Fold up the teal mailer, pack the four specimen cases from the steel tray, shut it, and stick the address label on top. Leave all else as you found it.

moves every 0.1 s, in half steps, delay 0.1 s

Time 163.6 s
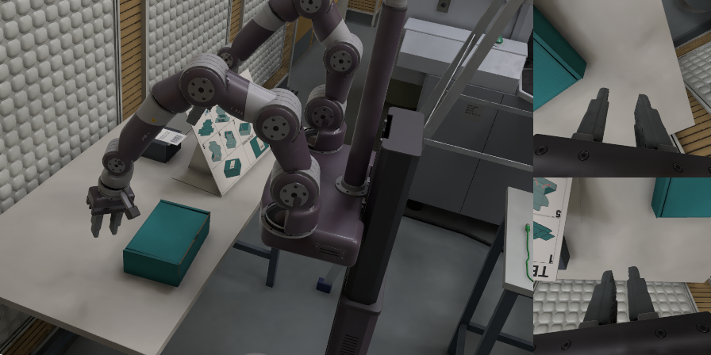C534 R469704625457590507487502401018e541604609 L428734526480598506415485449034e485624518

R506484535
R503496510502504501500
hold
hold
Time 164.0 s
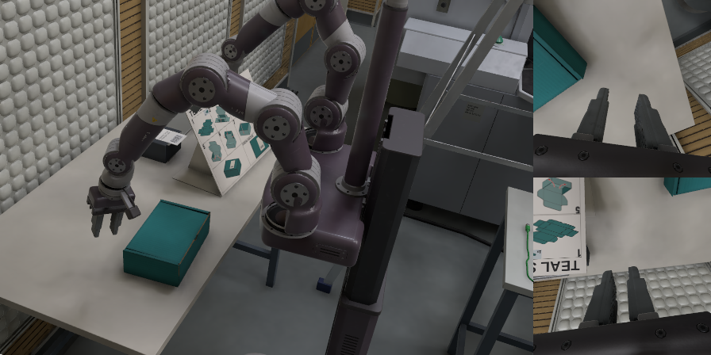C534 R469701632455588512474500403018e545603610 L428734526480598505415485449034e485624518

hold
hold
R503500499
L503498499
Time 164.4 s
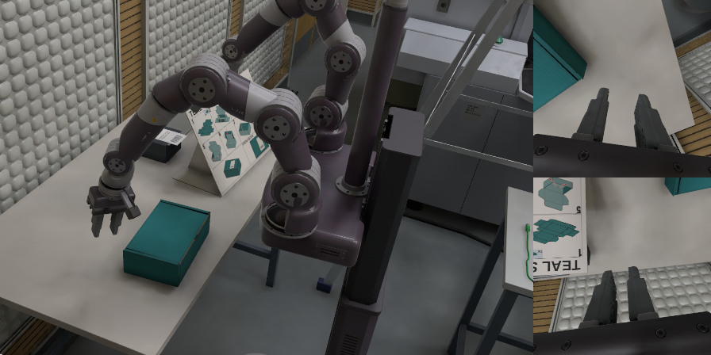C534 R470701632455588512474500403018e545602610 L428734526480598505415485449034e485624518

hold
hold
hold
L501498498499502502500
L486500492495506507500
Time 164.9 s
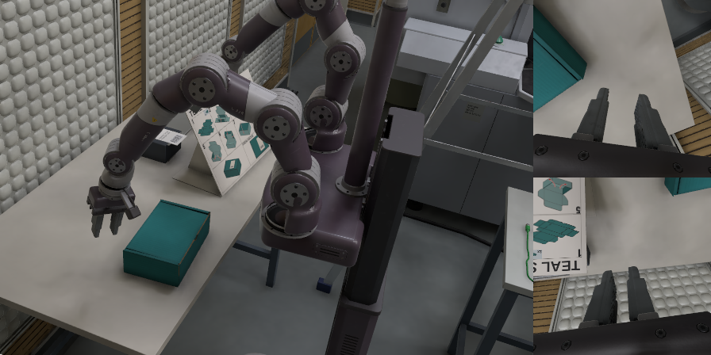C534 R470701632455588512474500403018e545602610 L428734526480598505415485449034e485624518

Re500502500 L462500481492512516500e484504498
L434498472487520527500e476508495
L409494470483530538500e475518492
Re500502500 L389488477480542550500e471524491
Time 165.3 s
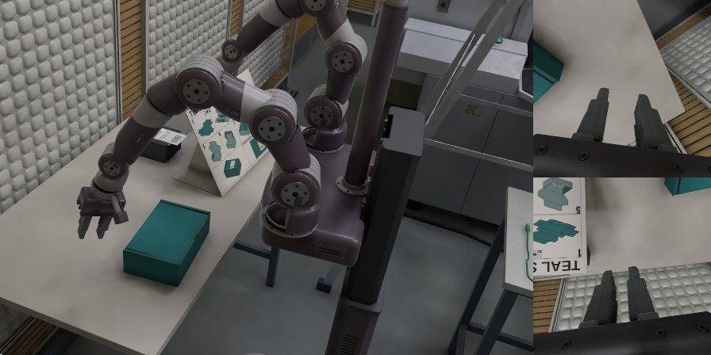C534 R470701632455588512474500403018e545603610 L418734522467594502413470460034e482625517

L377478496482554557500e467530487
L380472521486564561500
L396468551495574561500
L426468578501582558500
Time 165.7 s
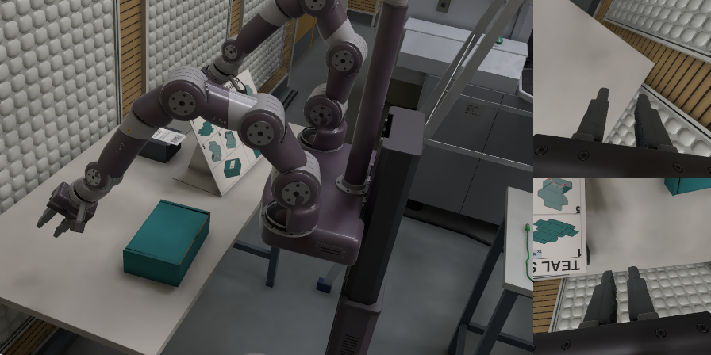C534 R470701632455588512474500403018e545602610 L396731522439579509421439493034e475631515

L464476602509588553500
L492494611518588546500
L514516607526582543500
L533532591530574538500
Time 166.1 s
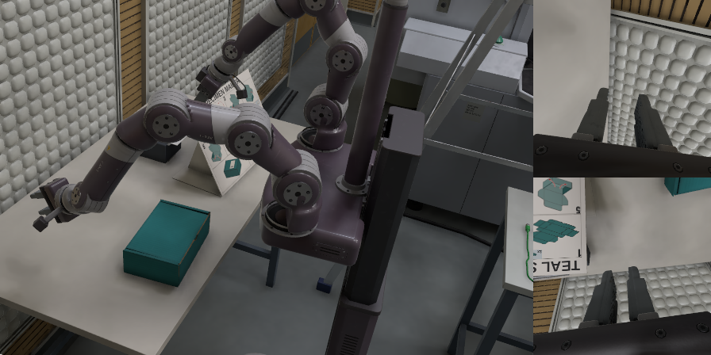C534 R470701632455588512474500403018e545602610 L387728544435549558460413528034e468642511

L550534569531564531500
L560528550527554524500
L558522534522542515500
L544514520515528510500
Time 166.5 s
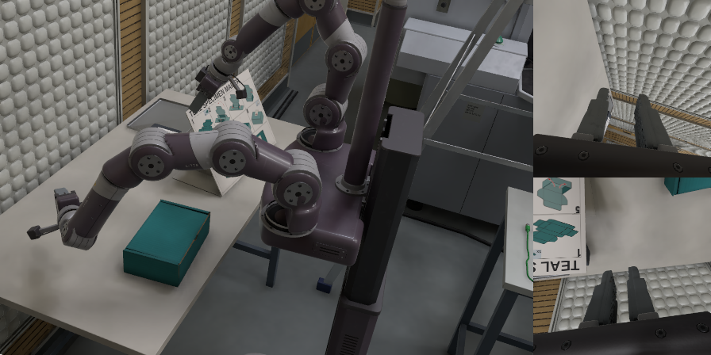C534 R469701632455588512474500403018e545602610 L395734556457525586487403522034e461663508

R504498501 L527506508509514506500
hold
hold
hold
